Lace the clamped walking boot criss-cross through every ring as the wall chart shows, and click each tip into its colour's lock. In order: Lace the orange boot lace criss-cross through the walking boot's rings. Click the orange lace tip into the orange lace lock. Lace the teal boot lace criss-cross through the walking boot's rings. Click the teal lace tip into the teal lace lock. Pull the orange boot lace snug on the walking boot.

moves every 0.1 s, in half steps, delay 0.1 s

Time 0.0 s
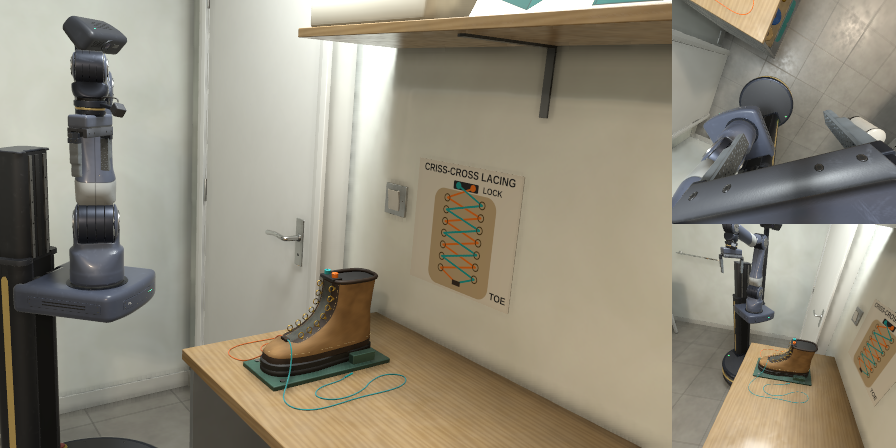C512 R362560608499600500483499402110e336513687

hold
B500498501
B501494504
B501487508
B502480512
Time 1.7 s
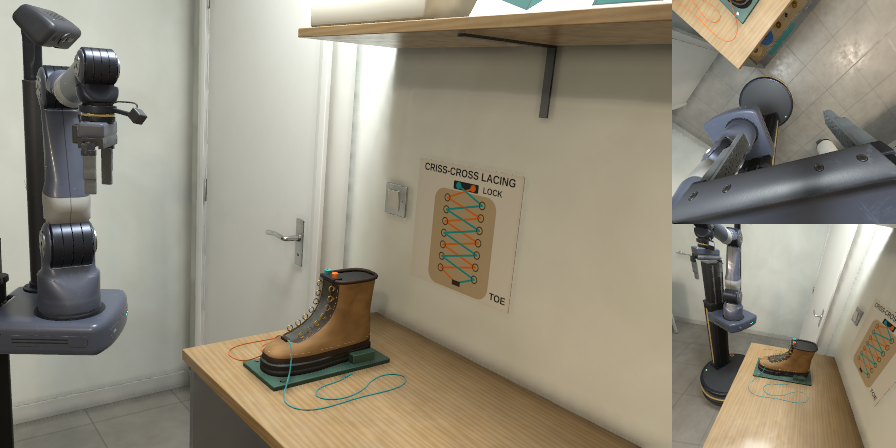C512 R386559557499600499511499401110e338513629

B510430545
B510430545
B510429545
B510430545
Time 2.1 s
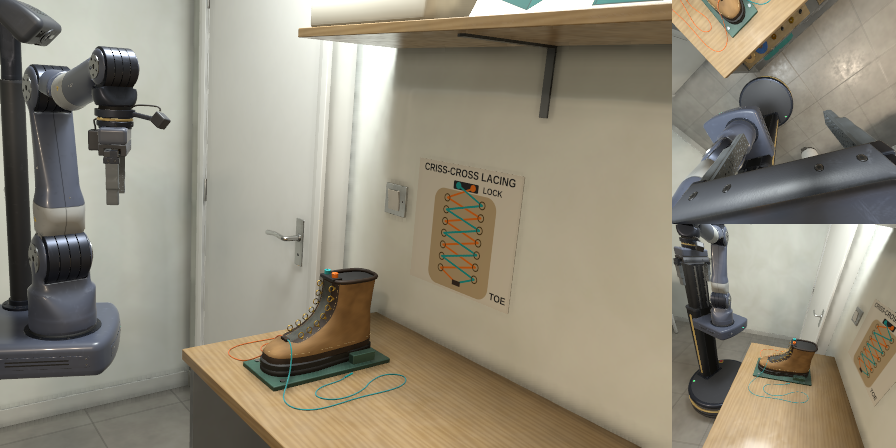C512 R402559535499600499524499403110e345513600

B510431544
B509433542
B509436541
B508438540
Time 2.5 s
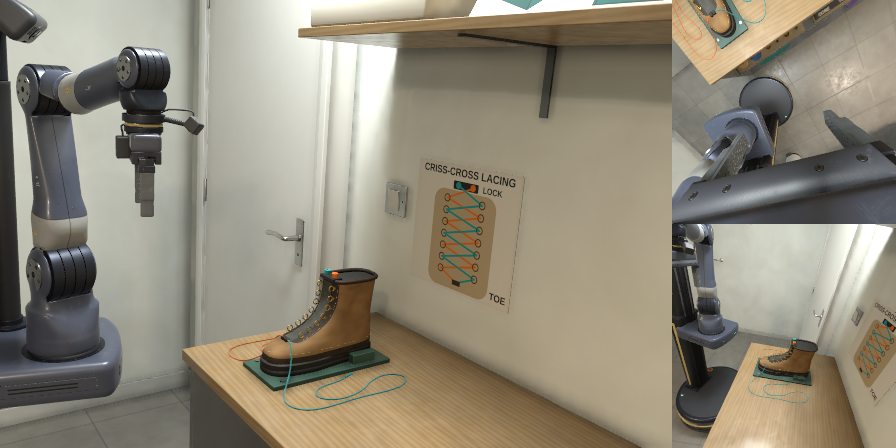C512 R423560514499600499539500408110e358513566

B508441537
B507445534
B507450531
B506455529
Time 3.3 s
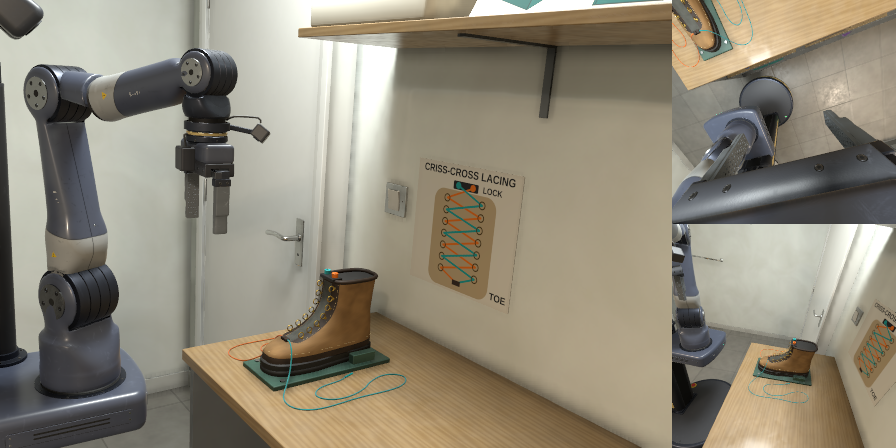C512 R452560494500600499554500416110e379513534

B502484511
B501490506
hold
hold
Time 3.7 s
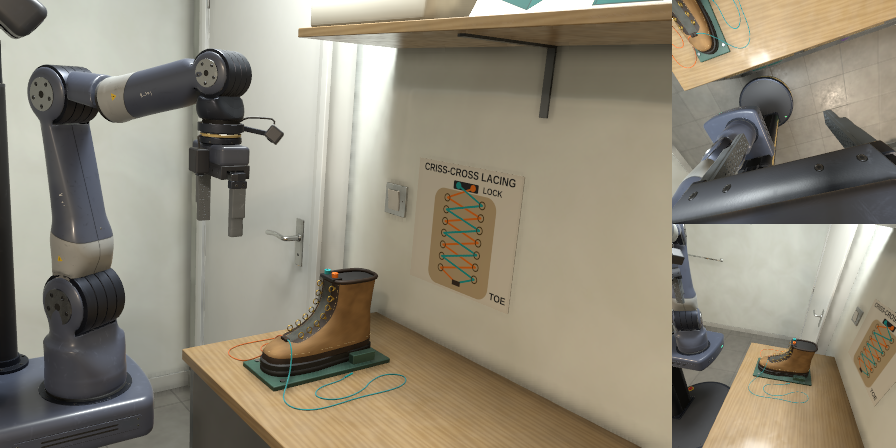C512 R455560492500600499556500417110e382513530

hold
hold
hold
R505496526503510497460
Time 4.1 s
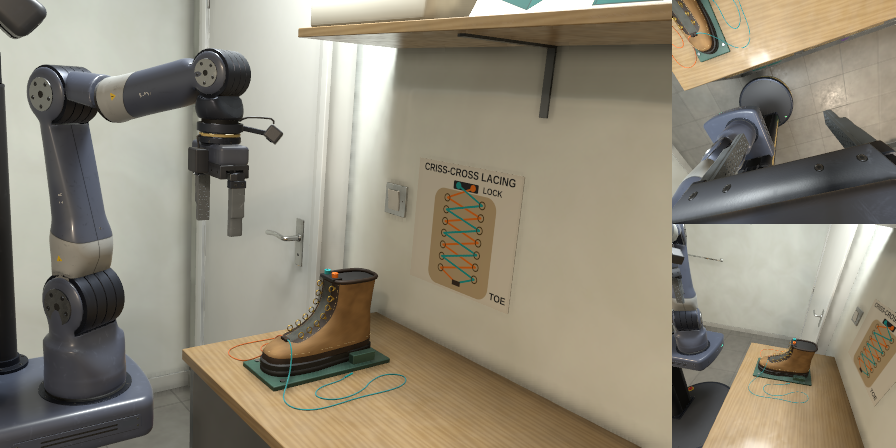C512 R455560492500600499556500417110e382513530

R510490555507520494460
R515486587507532490460
R519482611511540487460
R522480619513544486460
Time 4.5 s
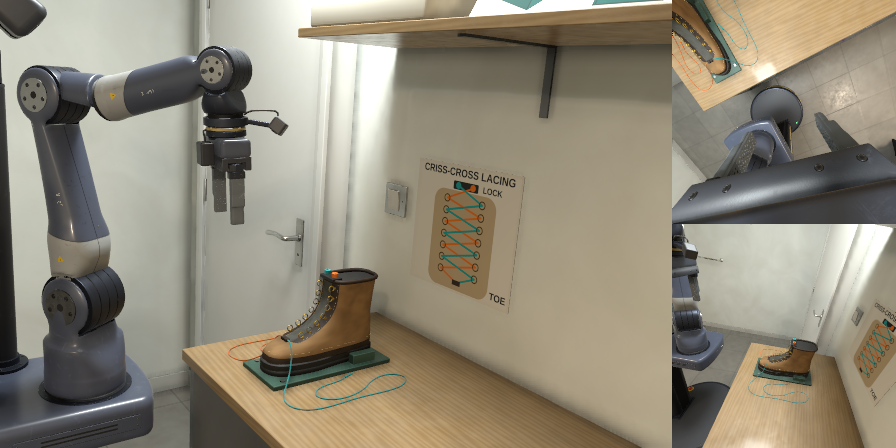C512 R459557510508600504536501407077e375514530

R522480621515544485460
R520482621514544483460
R520482621514546483463
R523480622515546485500
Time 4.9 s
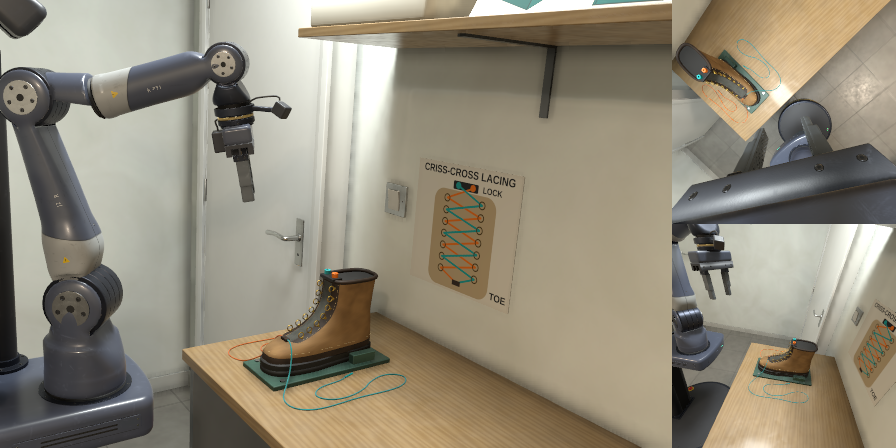C512 R463553533520598507507506400046e370515526

R523480622515544485500
R523482622514544483500
R523482622514544483500
R525482622515544485500
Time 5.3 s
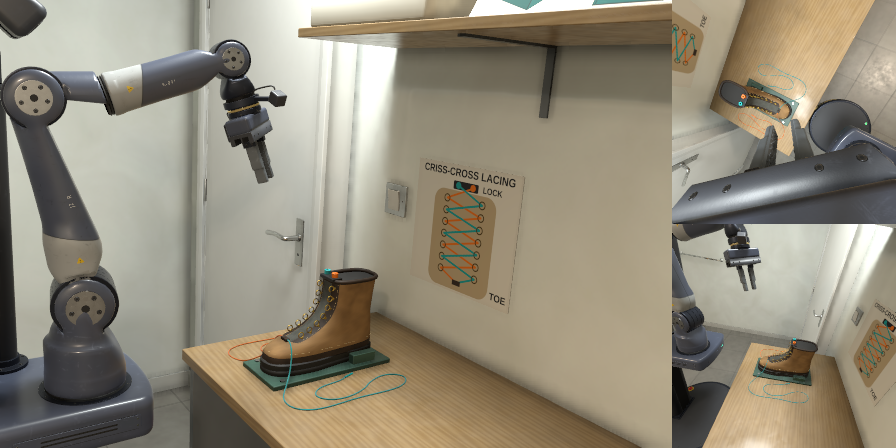C512 R468549559534594507475516404022e374515519

R524482618513544486500
R517486597511536487500
R514490569507524490500
R507494533505514494500
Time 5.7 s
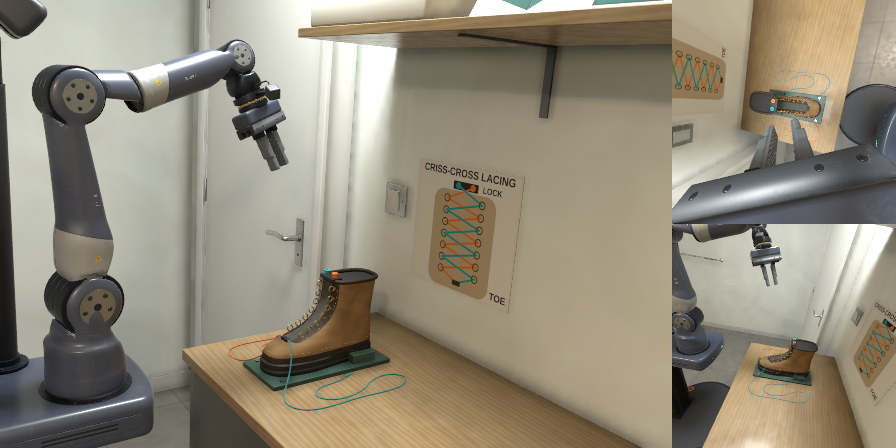C512 R473546582545589502451527417022e386513523

R503498510
R501498498502500499500
hold
hold
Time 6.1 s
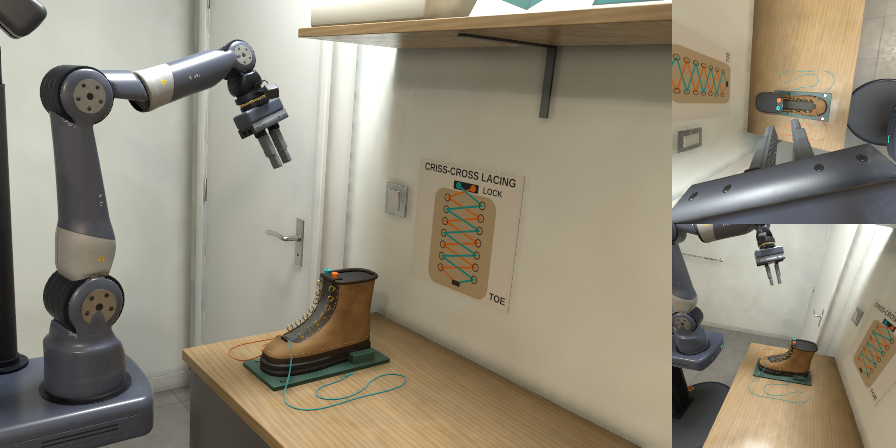C512 R473545585547588502448529420022e389513525

hold
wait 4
R501502498
R501508498e500508500
R499516498e500520500
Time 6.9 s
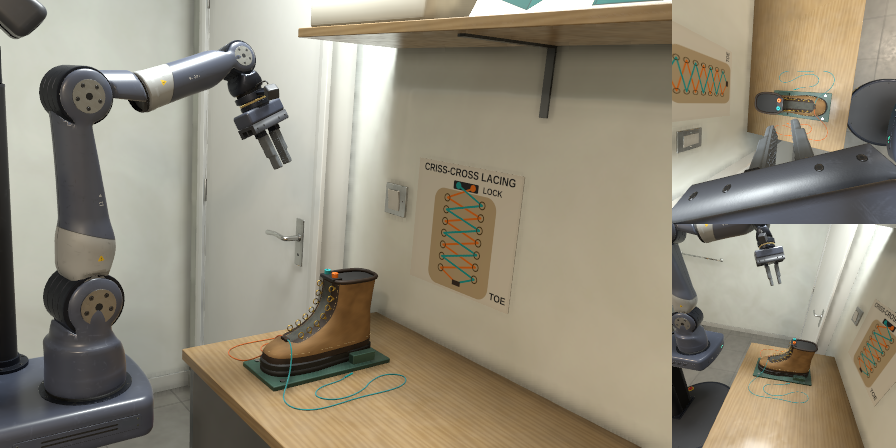C512 R473546585547588502448529420022e389514525

R499526498e500530500
R499534498e500538500
R499544498e500542500
R500550500e499542498
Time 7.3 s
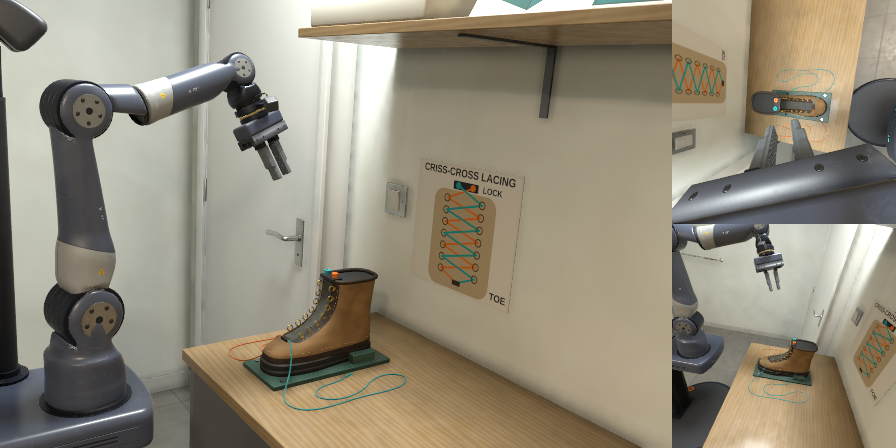C512 R473552585547588502448529420022e389519525

R502552499e499542498
R501544498e500542500
R499540498e500542500
R499540498e500542500
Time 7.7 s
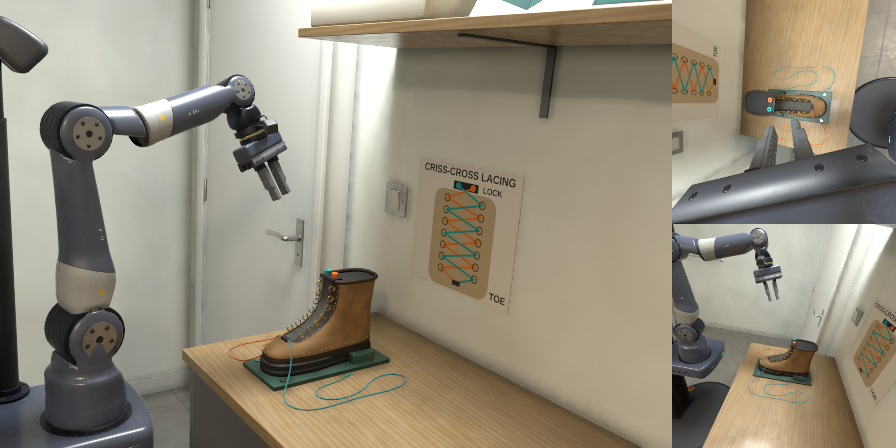C512 R473564585547588502448529420022e388531525

R499542498e500542500
R499540498e500540500
R500540500e500540500
R502540499e500540500
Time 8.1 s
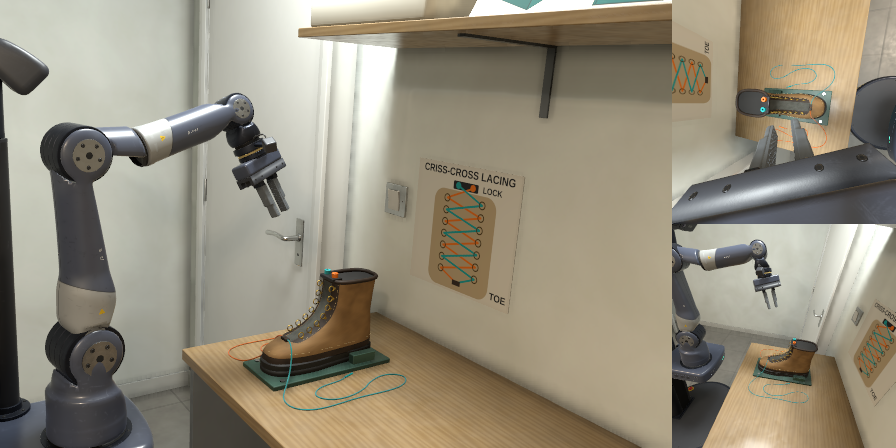C512 R473574585547588502448529420022e388540525

R501540498e500540500
R499538498e500540500
R499538498e500540500
R499536498e500540500
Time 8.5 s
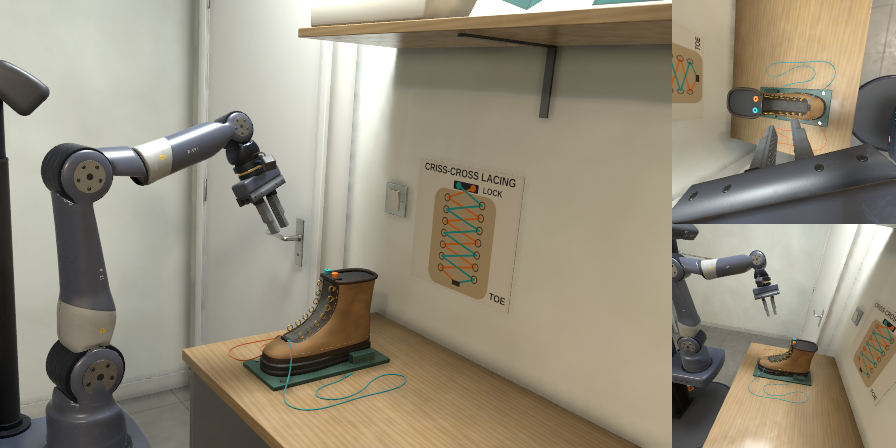C512 R473582585547588502448529419022e388549525

R499538498e500540500
R500540500e500540500
R502540499e500540500
R502540499e500540500
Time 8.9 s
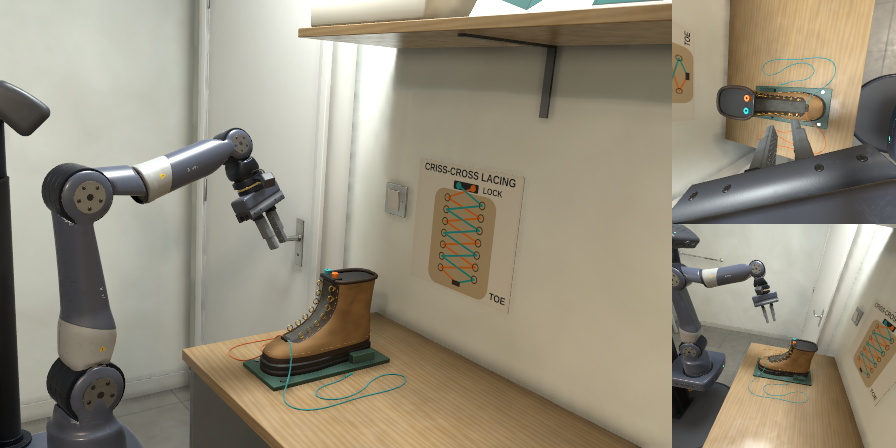C512 R473591585547588502448529419022e388558525

R499540498e500540500
R499538498e500540500
R499538498e500540500
R500538500e500540500
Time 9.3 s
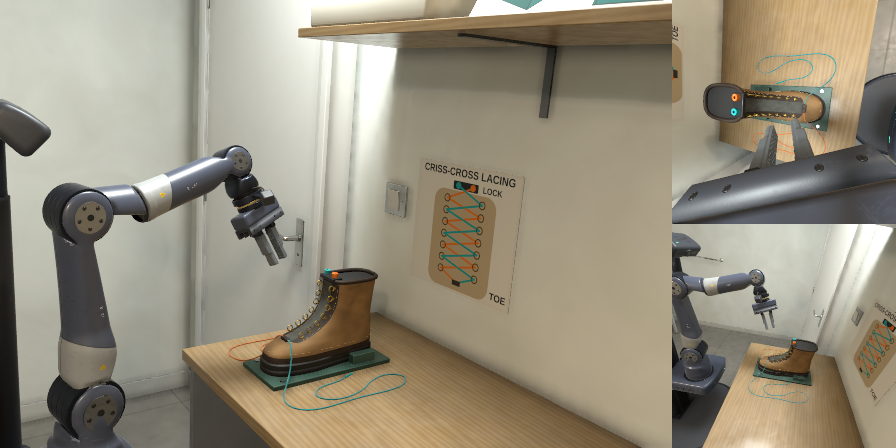C512 R473599584547588502448529419022e388564525

R500534500e501540502
R501526498e503540503
R501516498e502526501
R500506500
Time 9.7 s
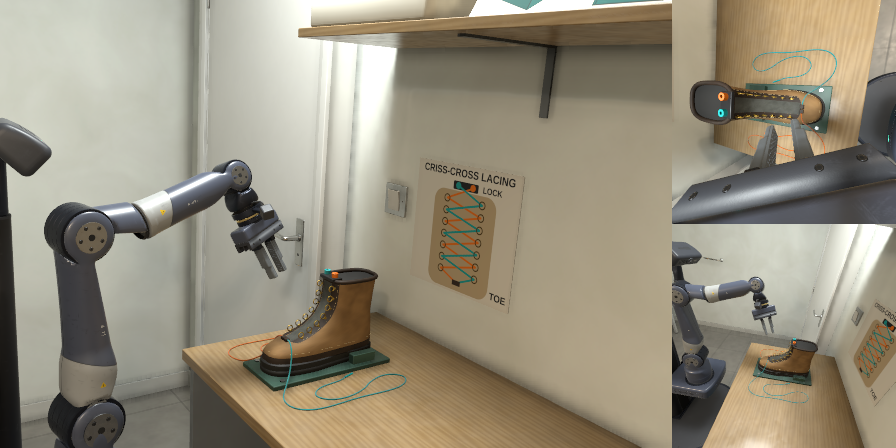C512 R473606584547588502448529419022e389574525

hold
hold
hold
hold
R502506506503510497500
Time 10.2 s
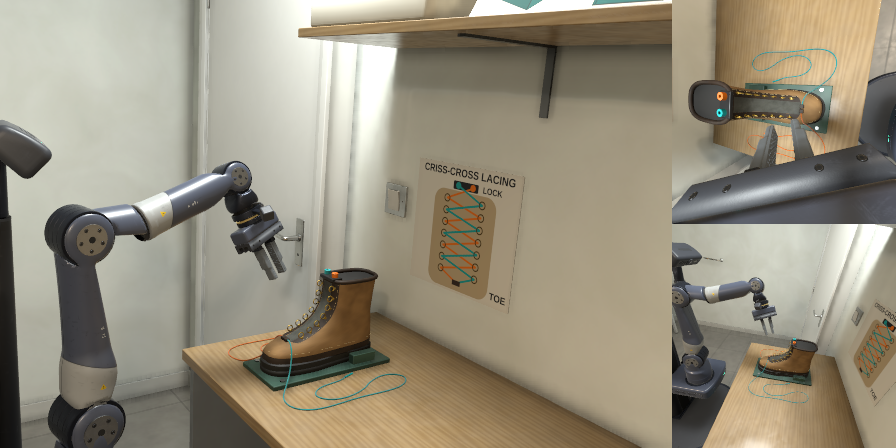C512 R473606585547588502448529419022e389574525

R501514516506522492500
R503522532509538487500
R503526541512548484500
R502524535513542486500
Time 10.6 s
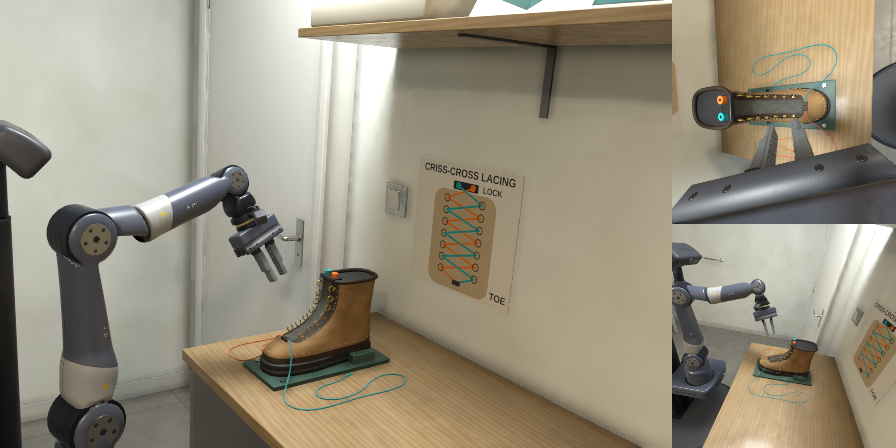C512 R474610590553585496435538434022e391574529

R500516523509528489500
R501508510505514494500
hold
hold
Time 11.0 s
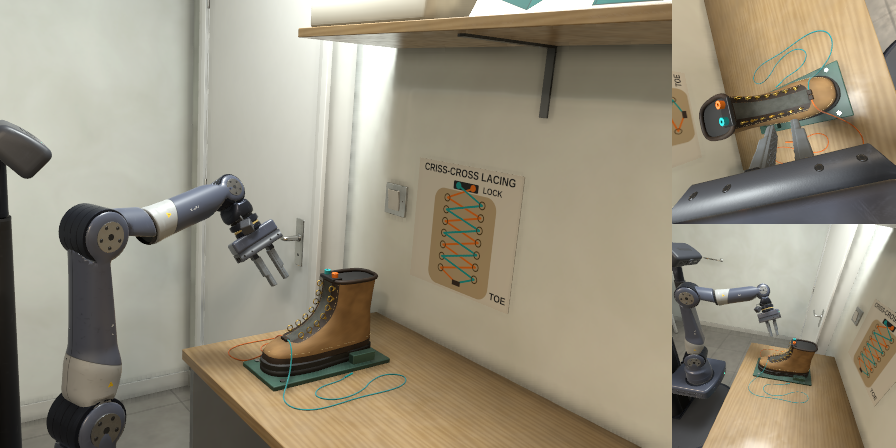C512 R474613594557581490427545449022e393574531

hold
hold
R497502505494484502500
R493508510488466503500
R488514518483448505500
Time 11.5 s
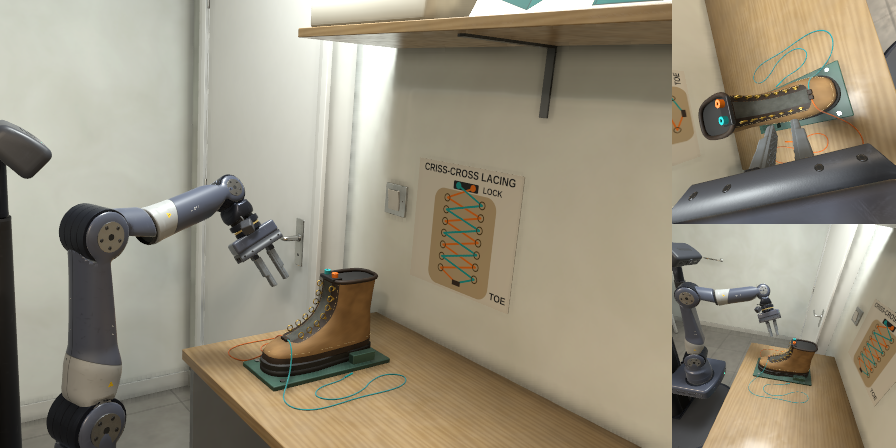C512 R474613595558581493431543441022e392574530

R486516523477434507500
R484516525475428507500
R484518525477426507500
R484518525477426507500
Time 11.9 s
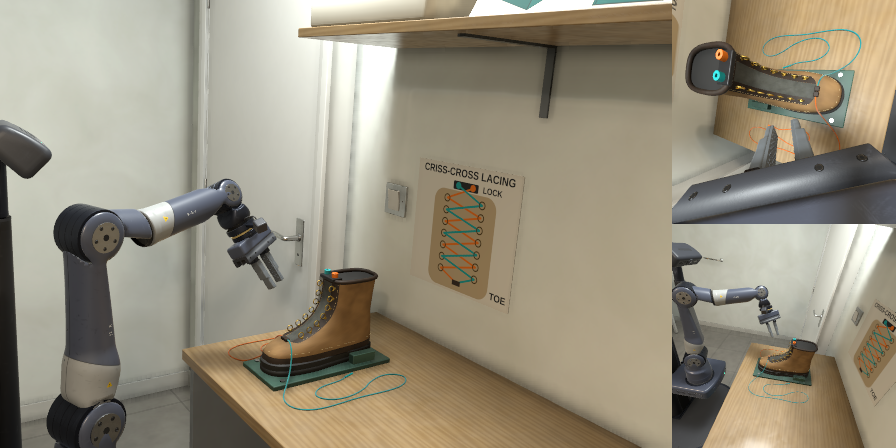C512 R471617601553584506468527409022e391574528

R486518525475428507500
R487518527475426507500
R484518525475426507500
R484516525475426507500
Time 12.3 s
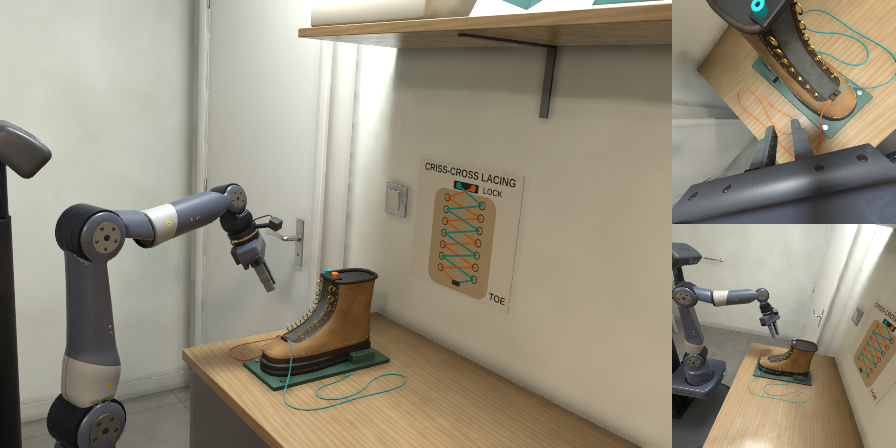C512 R467621607541589516521508403022e393574531

R484518525475428507500
R484518525474428505500
R484518525477426507500
R486516525477426507500
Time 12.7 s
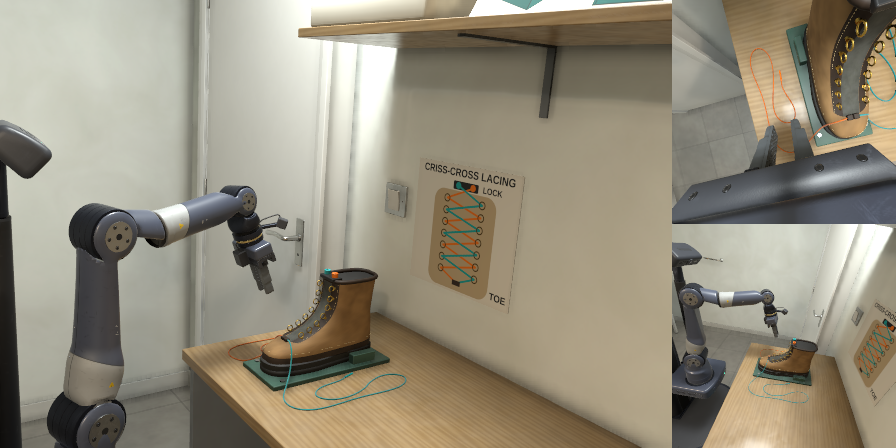C512 R464625613527595517570493428022e398575537

R488516524476426505500
R488518522478426504500
R493518519480426504500
R499518513484424503500
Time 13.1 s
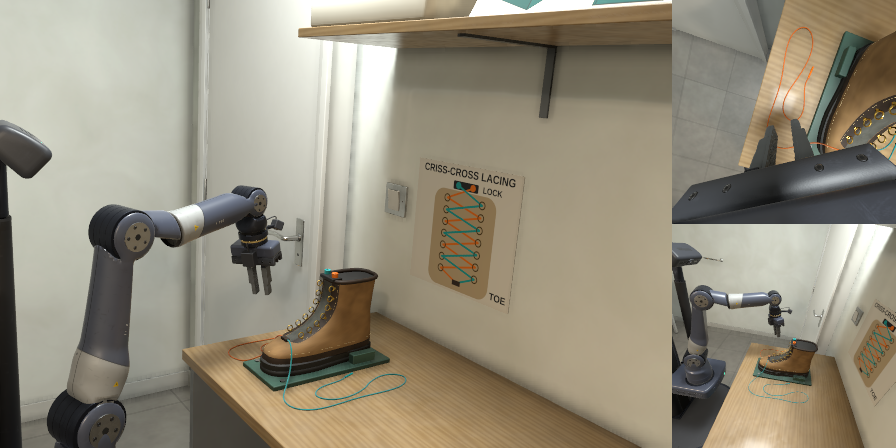C512 R461629618514598511597489479022e404577545

R505518509488424501500
R508516506491424498500
R511516503493422498500
R513516502496424499500
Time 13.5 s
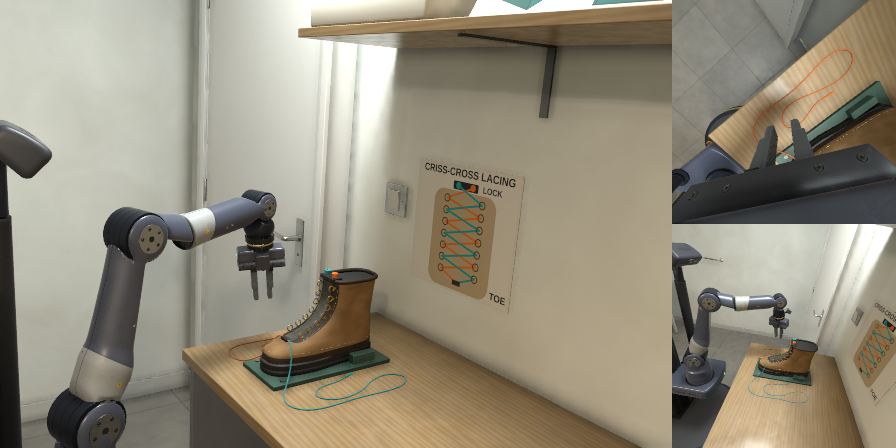C512 R462633620508599508595490530022e407579549

R513516502496424499500
R511516503496422499500
R511516503496422499500
R513516502495422497500
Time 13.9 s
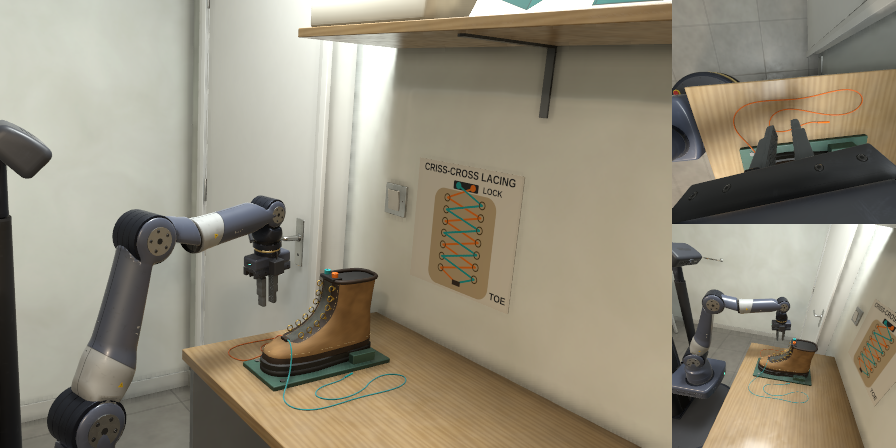C512 R465637621503600507556493582022e411581553

R513516502495422497500
R511516503496422499500
R514518504494424500500
R518518503493432498500
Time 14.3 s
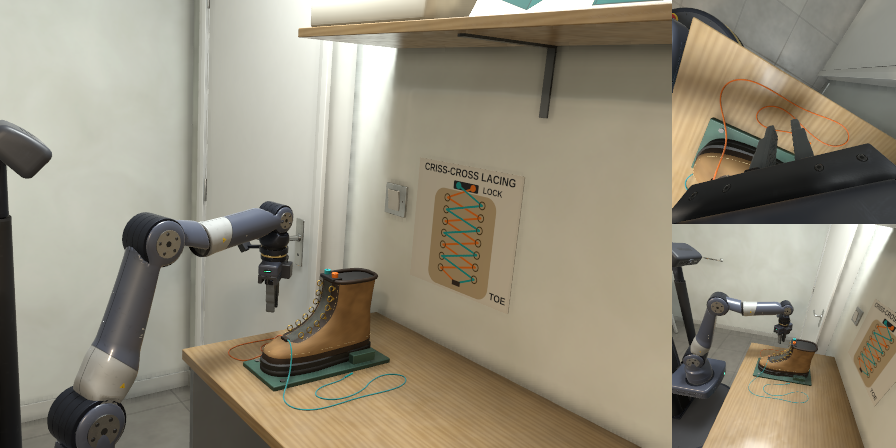C512 R468641622500600503500497600022e415583557

R524520504493442498500
R535520505491458498500
R543522504489472497500
R552526506488486495500
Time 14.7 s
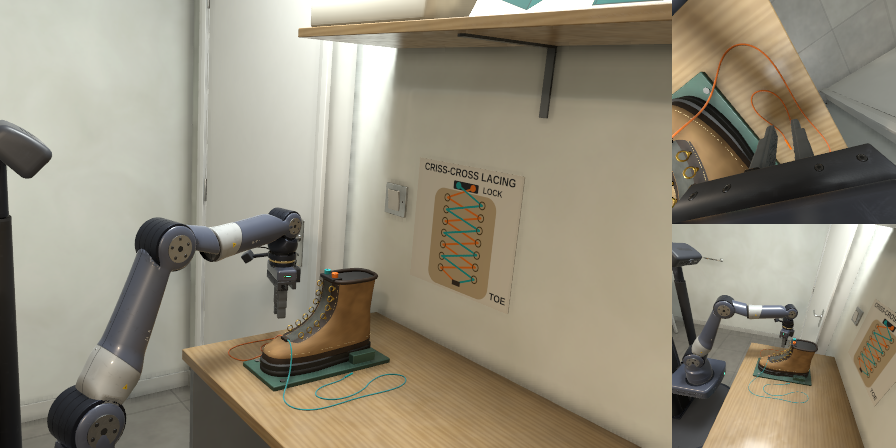C512 R474645624501600498464502593022e419586561

R554524505490496493500
R547522505490500495500
R534514503493500496500
R517506501
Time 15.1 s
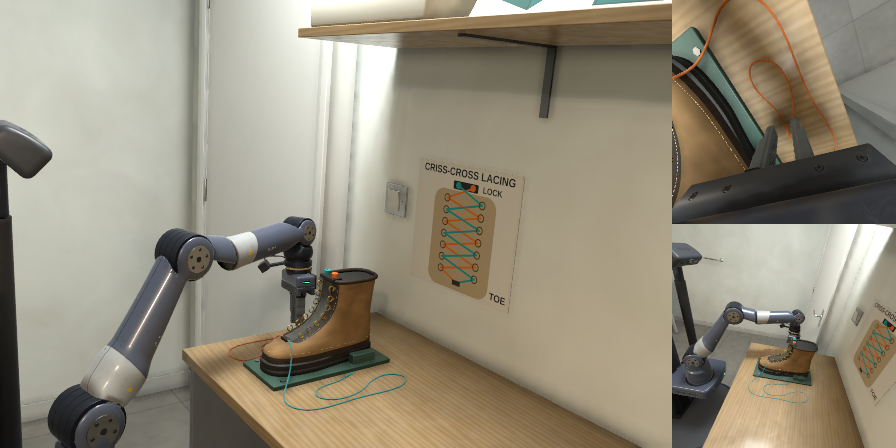C512 R485650625504599489458512590022e426593568

R504500499
hold
hold
hold
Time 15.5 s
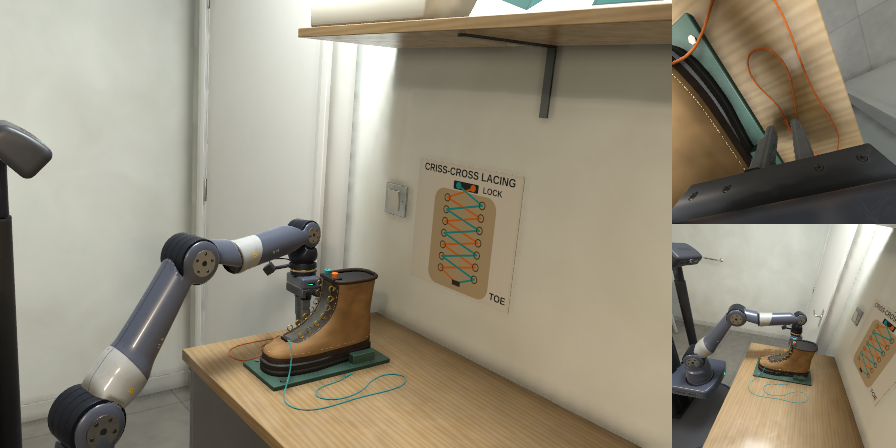C512 R487651625505599488459514590022e428595570

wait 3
R498496499
hold
R499498498
hold
R499500496
R499506496502496501500
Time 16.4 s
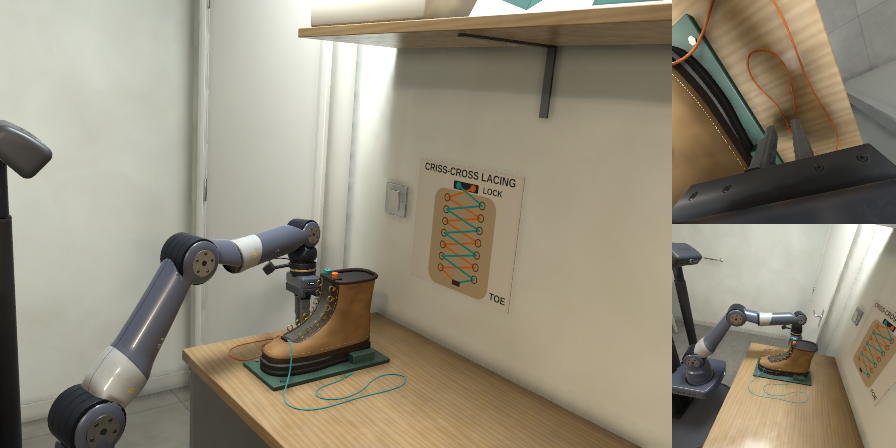C512 R487651626505599488459514590022e428595570

R501516496505494503500
R504528493507490504500
R504536491512486505500
R502530491512486505500
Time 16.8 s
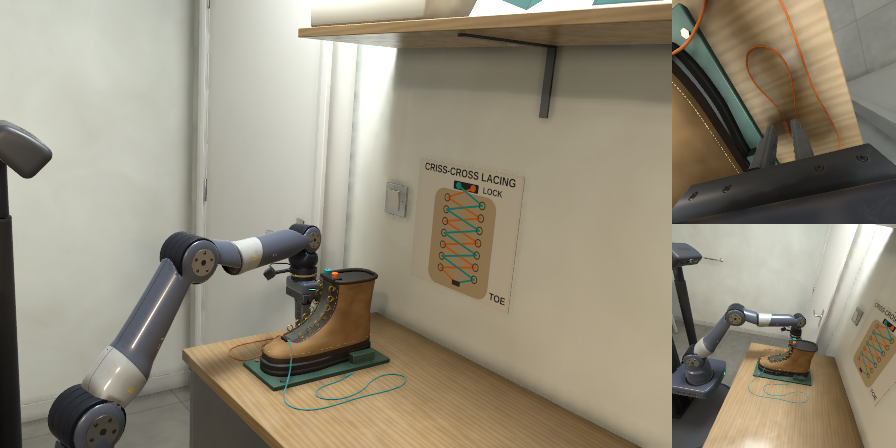C512 R487655625504600491454510588022e428594568

R500520494507490504500
R501510498
hold
hold
